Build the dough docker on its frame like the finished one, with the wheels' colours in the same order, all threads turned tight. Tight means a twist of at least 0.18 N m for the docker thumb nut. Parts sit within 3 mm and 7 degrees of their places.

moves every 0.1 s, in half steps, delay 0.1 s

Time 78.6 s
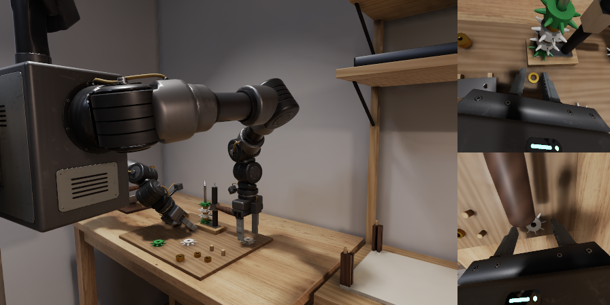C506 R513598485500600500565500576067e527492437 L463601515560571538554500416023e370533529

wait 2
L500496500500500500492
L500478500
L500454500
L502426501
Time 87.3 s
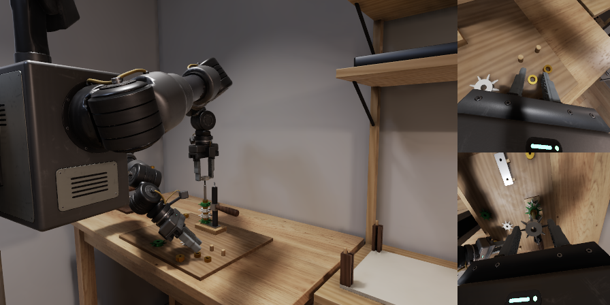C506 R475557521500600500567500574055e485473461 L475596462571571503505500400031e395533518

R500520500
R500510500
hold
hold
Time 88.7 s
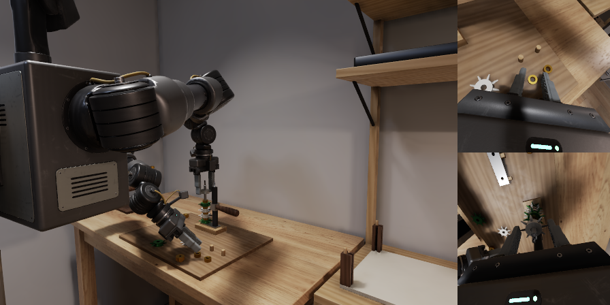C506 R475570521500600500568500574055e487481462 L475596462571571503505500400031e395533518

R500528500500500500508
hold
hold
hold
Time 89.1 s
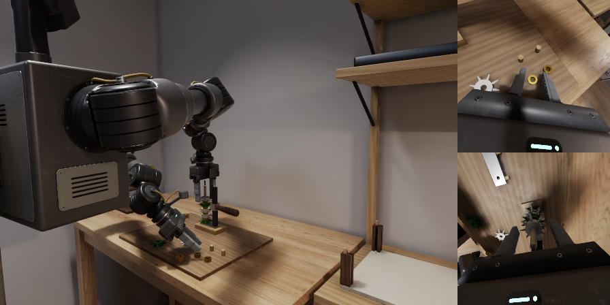C506 R475575521500600500568500574063e486486463 L475596462571571503504500400031e395533518

hold
R501474496501502503500 L501510498
R506448491504506506500 L501518496
R517420483509514510500 L500522496
R532412470516522515469 L500516496
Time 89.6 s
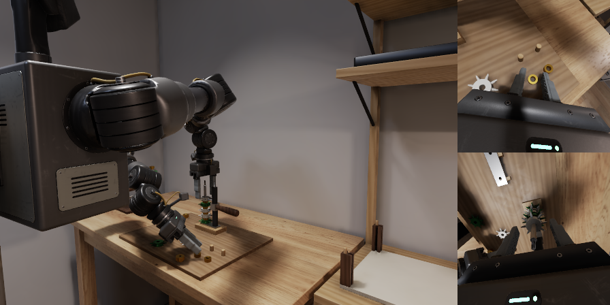C506 R475571520499600501569500573063e489483461 L475598462571571503505500400031e394534517

R548416455519528516500 L501512498
R561434445520530519500 L503508499500500500480
R574456439521530517500 L500506500
R580476435520528515500
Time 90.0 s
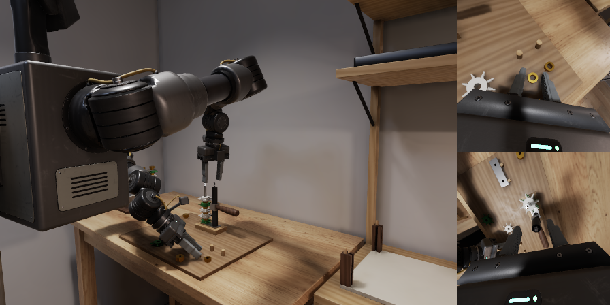C506 R484555513490598515580499560044e512474446 L475601461571571503504500400031e394536517

R583494432520528515500
R584506430523528513500e601530372
R583516432523530512500e586536371
R583520432524530510500
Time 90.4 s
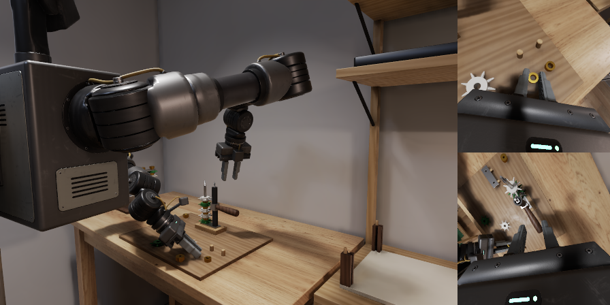C506 R500552499485594532590500543032e535478422 L475601461571571503504500400020e394536517

R583524432524528510500
R581528431525528508500 L501496503
R580530431526528506500 L501472507500496500500e509480504
R578532430526528506500 L500444515500492500500e517462507
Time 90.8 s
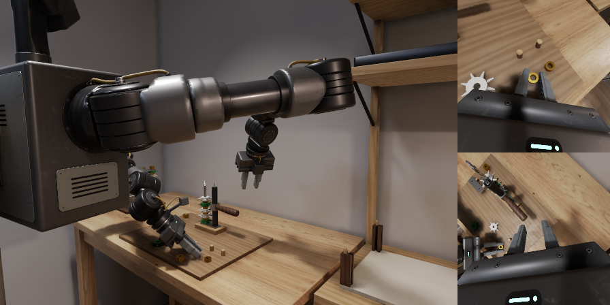C506 R516557486488586550597500524032e548487395 L475601461571571503504500400020e394536517

R574532428526528504500 L501416530500486500500e526438510
R570530429525528502500 L500402548500482500500e530418510
R554524440519522501500 L501398563500478500500
R539518456514516502500 L500400575500476500500
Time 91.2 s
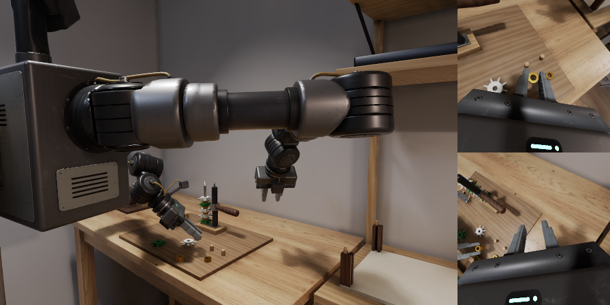C506 R531563471497575566600500504032e551498368 L475586467570570509512500401020e397525519

R520510478 L499406584502476501500
R507504494503504499500 L498410590502476501500
L500418597500476500500e479396520
Re501496503 L500422601500476500500e468396520
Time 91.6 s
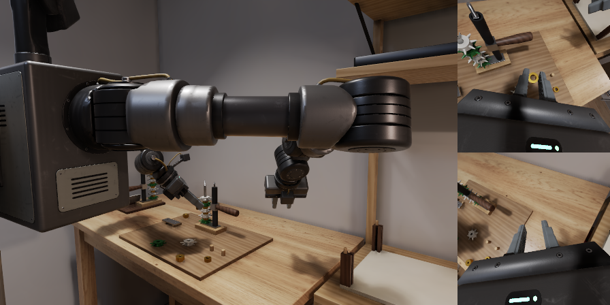C506 R537566465502571571600500497032e549501357 L475568482568570520528500404020e399506522

L501430604500476500500e462418519
L501436606500478500500e458442520
L498454611500478500500e455468521
L499470610500478500500
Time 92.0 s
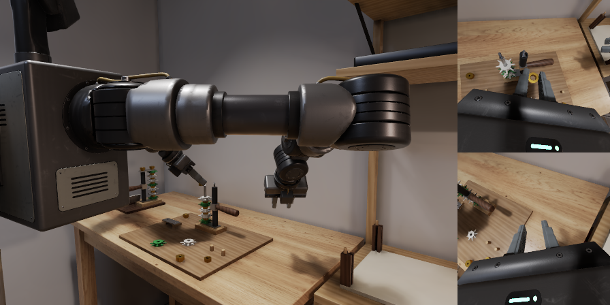C506 R537566465503571571600500496032e549500357 L476553502564571530543500410020e392490526

L499496588500482500500
L500516558500490500500
L500520528502496501500
L500510511
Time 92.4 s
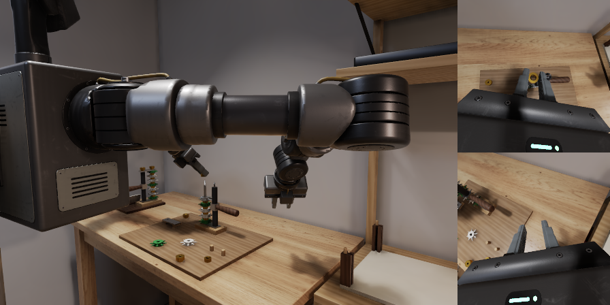C506 R537566466503571570600500496032e549500357 L476551520560571537553500415020e385489530

L499504502
hold
hold
hold
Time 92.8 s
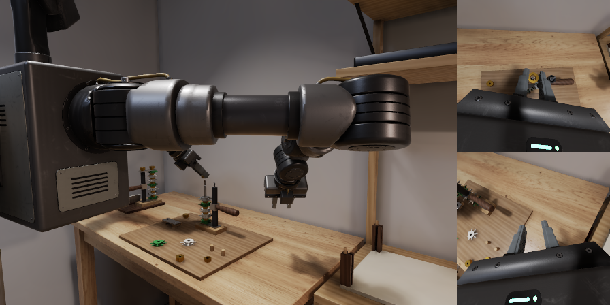C506 R537566465503571570600500496032e549500357 L476553522560571538554501416020e385491530

hold
L503502499
L504506500
L504516501
L502524501
L500530500
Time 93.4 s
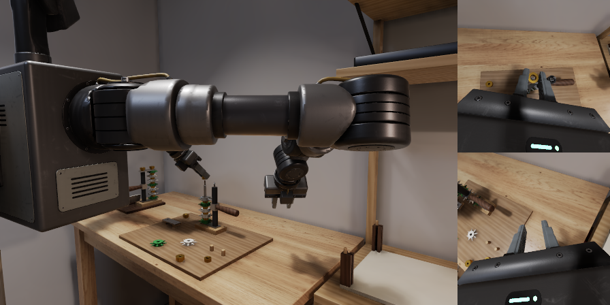C506 R537566465502571570600500496032e549500358 L476554522559571538554501416020e385492530

L498534499
L498542499
L497552501
L499556502
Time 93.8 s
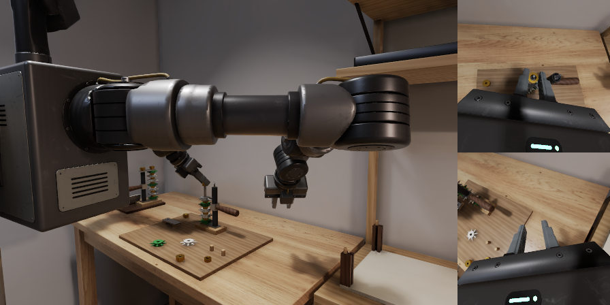C506 R537566465502571570600500496032e549500358 L476561522560571538554501416020e385497530

L500548500498500499510
L500528500500500500508
L498512499
hold
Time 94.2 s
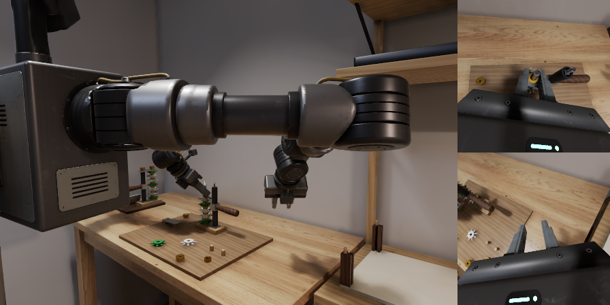C506 R537566466502571570600500496032e549500358 L476571522559571538554500416022e385504530

hold
hold
R475510497500486500500 L484490487
R451520493500474500500 L466484471498504499500
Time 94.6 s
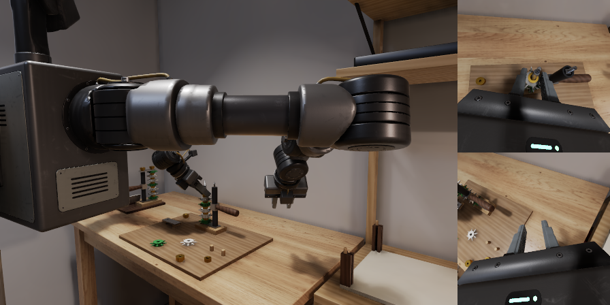C506 R537566465502571570600500496032e549500358 L476571522559571538554501416028e385505530

R434528488500464500500 L460494445499516497500
R429528489500462500500 L463516427500526500539
R427530488500460500500 L473544412500534500500
R427532488502460501500 L486558412500536500500e480554501
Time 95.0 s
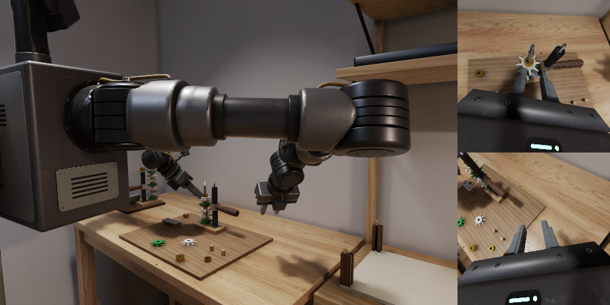C506 R525570464488571569598500518032e549503358 L469570512563570532546500411028e380505532

R430534487500462500500 L490568412500536500500
R430530487500462500500 L492566413500534500500
R428530486500462500500 L490568418500534500500
R426530485499460502500 L490566429498532499500
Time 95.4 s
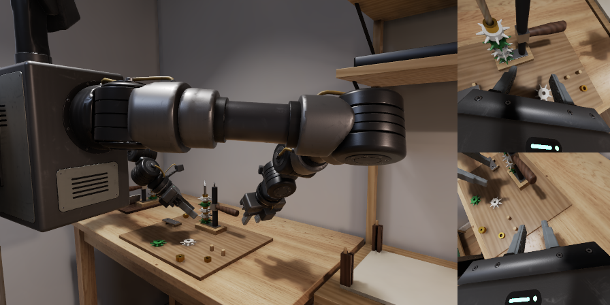C506 R511577461470571564590500543032e550506361 L467583495569571517523500403067e377517531

R427532484499460502500e502512538 L492560451498524499500
R431530485500460500500e502510544 L495548474500516500500
R431530485500462500500e501512546 L499528491
R432532486500462500500e500516549
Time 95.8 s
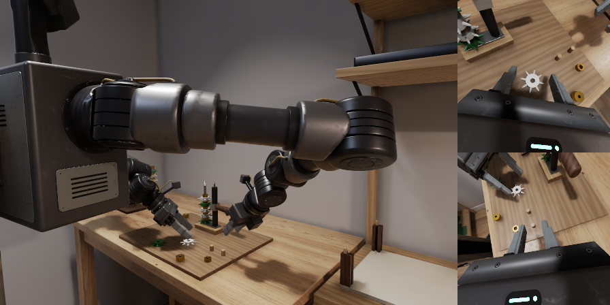C506 R497583459453571553575500566032e550508368 L465595484571571504506500400067e373530529

R433536484500460500500e497518555
R439540484500462500500 L499500502
R455542488500468500500
R471542491499478502500
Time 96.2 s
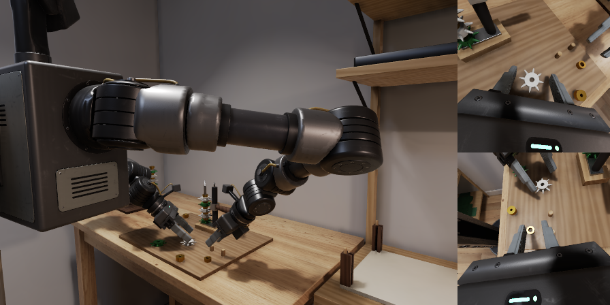C506 R484590456441571539555500584032e550512379 L465596484571571504505500400067e373531529

R487530495500488500500
R496512499500496500500
hold
hold
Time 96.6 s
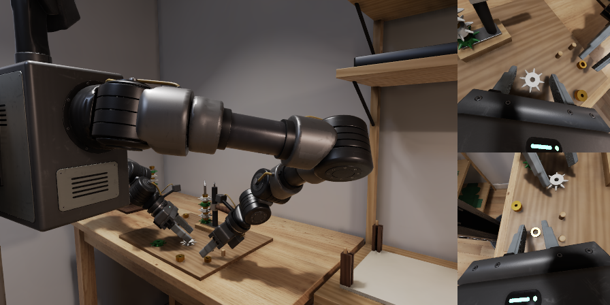C506 R480596455437571532546500589032e549515384 L465596484571571504505500400067e372531529

hold
hold
L501508498
L499518497500502500500
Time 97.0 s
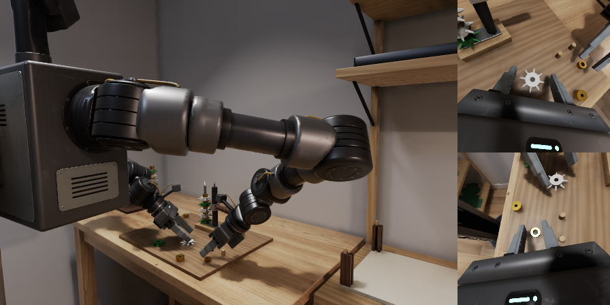C506 R480596455437571532546500589032e549515384 L465596484571571504505500400067e372531529

L497522497
L498518499
L500512500
L500508500
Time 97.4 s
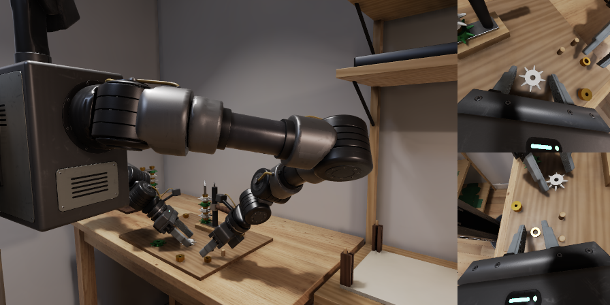C506 R480596455437571533546500589032e549515384 L465600484571571503504500400067e372534528

L500504500
hold
hold
L500500500498500499480
hold
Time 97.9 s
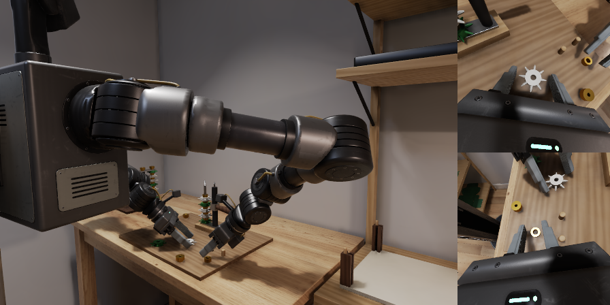C506 R480596455437571533546500589032e549515384 L465601484571571503504500400067e371535528

L500500500500500500500
hold
L500496500
L499476504
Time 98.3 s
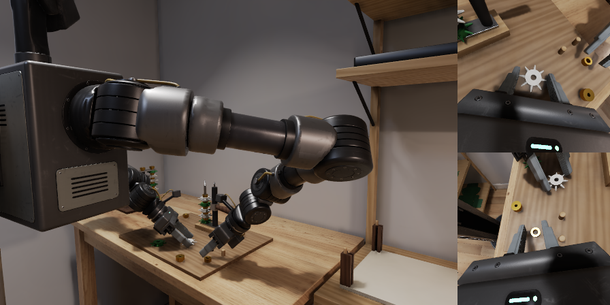C506 R480596455437571533546500589032e549515384 L465601484571571503504500400055e371535528

L501452509
L505426519
L507412526e514414523
L510402534e513402522
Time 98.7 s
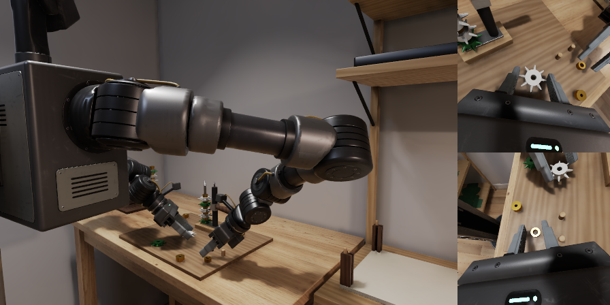C506 R480596455437571533546500589032e549515384 L465593486571571503504500400055e372528530

L510402539e506404517
L513400544e498406514
L511404548e491414511
L514406551e488418508
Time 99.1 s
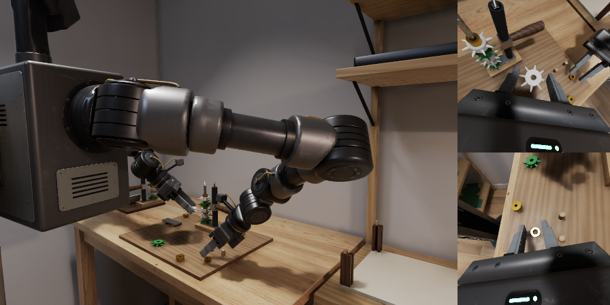C506 R480596455437570533546500589032e549515384 L468573493571571503504500400055e373509534

L516412556e487424506
L520418564e481436503
L523428572
L524450581
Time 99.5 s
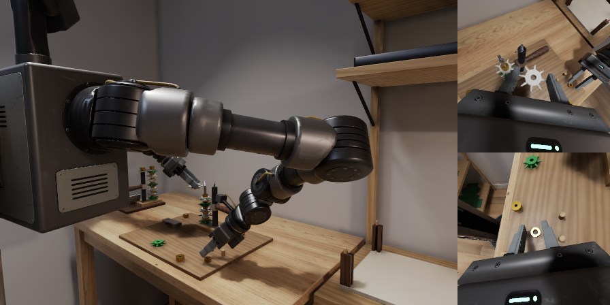C506 R480596455437571533546500589032e549515384 L471556504571571503504500400055e370494535

L521478582
L516506562
R500500500 L510524539
L504524517
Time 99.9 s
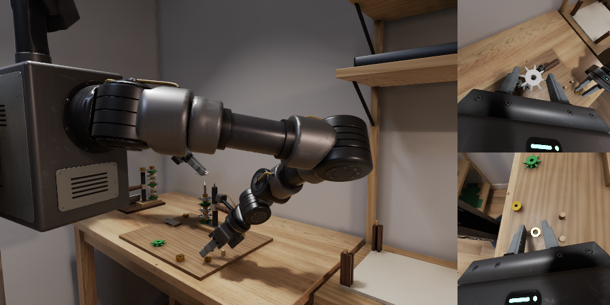C506 R480596455437571532546500589032e549515384 L475549519571571503504500400055e367492536

L501512507501498498500
hold
hold
hold
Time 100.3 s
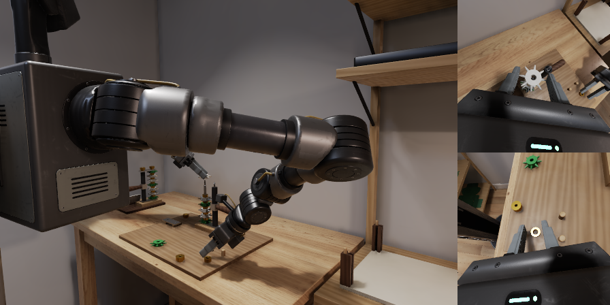C506 R480596455437571533546500589032e549515384 L476553521571570503505500400055e367495536

hold
hold
L503502497
L506506496
L503516497
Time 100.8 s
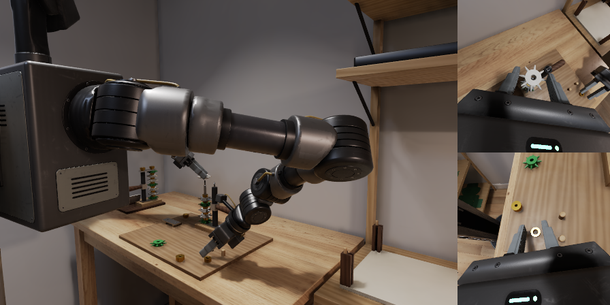C506 R480596455437571533546500589032e549515384 L476553521571570503505500400055e367495536

L501524498
L500528500
L500530500
L500536500
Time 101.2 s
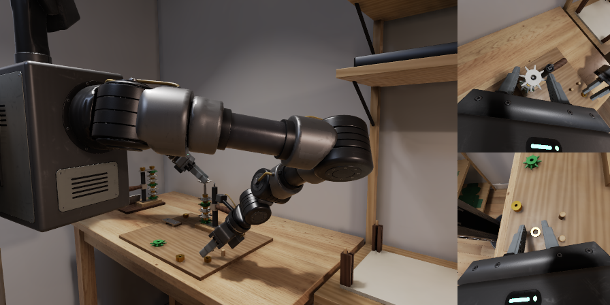C506 R480596455437571533546500589032e549515384 L477558521571570503505500400055e368498536

L500542500
L500544500
L500540500500500500510
L498526499500500500508
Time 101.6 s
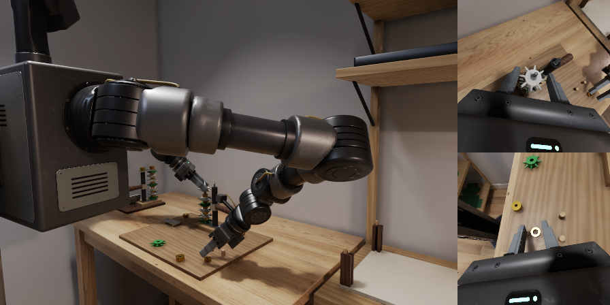C506 R480596455437571533546500589032e549515384 L477566521571570503505500400055e368503536

hold
hold
hold
hold
R500510500 L478490500499502502500
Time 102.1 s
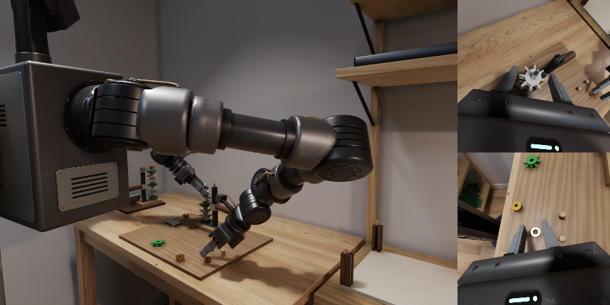C506 R480596455437571533546500589032e549515384 L477568521571570503505500400063e368506536

R501518498 L458482498501506503500e464474509
R499520497 L442486500500516506500
R498516499 L438500503500526511500
R499512502 L442520509500534515500
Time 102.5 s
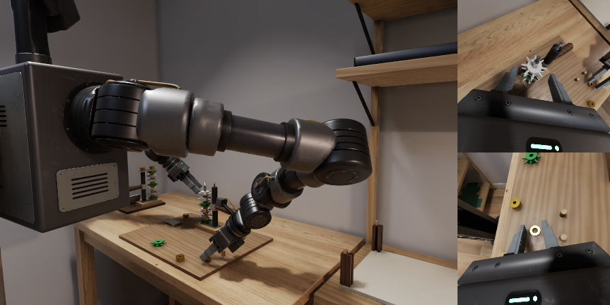C506 R480599454437571532546500589032e549517384 L468566521569573498498500400063e363502537

R501510503500500500480 L449534514502536516478
L453546515502534516500
R500502500 L453546515502534516500
L451544515505534515500
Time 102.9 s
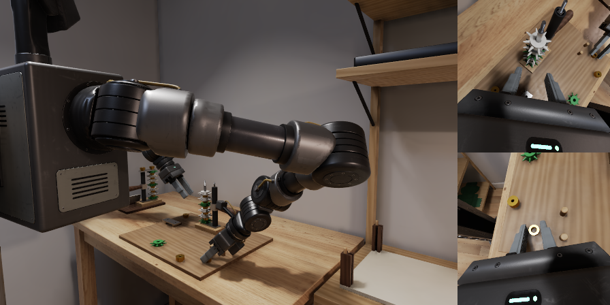C506 R480601455437571532546500589020e548518385 L458573524559579484474500403041e357501538

L450542517507534516500
L450546517507534516500
R500500500500500500492 L454546518507534514500
L457548517508534512500
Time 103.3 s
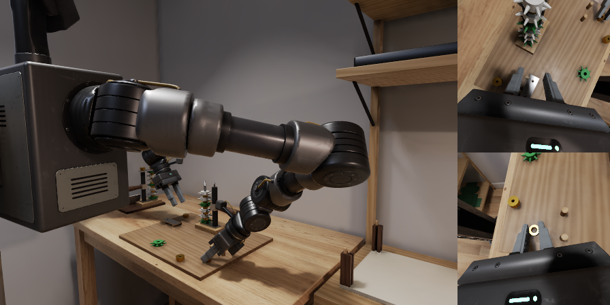C506 R480601455437571532546500589019e548518385 L448582527545586475452500412041e358500538

R500496500 L459548516508534512500
R500474506 L470548510506528511500
R498448514500502500500 L484544507505520509500
R498424532500506500500e506458507 L493530501
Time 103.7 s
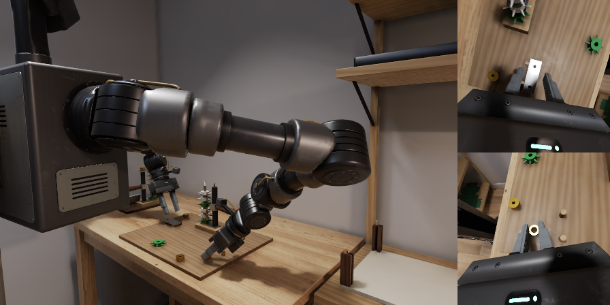C506 R480598456437570533546500589019e549517384 L441592530533590471435500424041e362501537

R497410546500508500500e504448521
R492404562500510500500
R489408569500510500500
R491414576500510500500
